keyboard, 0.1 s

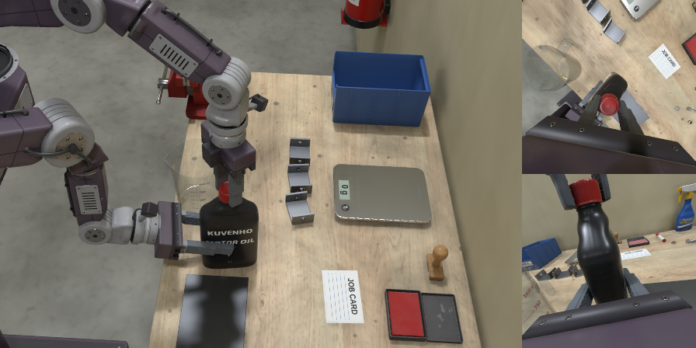R -44 1064 818, 95 28 11, 12 0 -99, 57. L -37 926 818, 0 100 -1, 56 -1 -83, 38. Camera 1145, 2 73 68, 100 -3 0

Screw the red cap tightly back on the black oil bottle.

R> x9 L> e11 x10
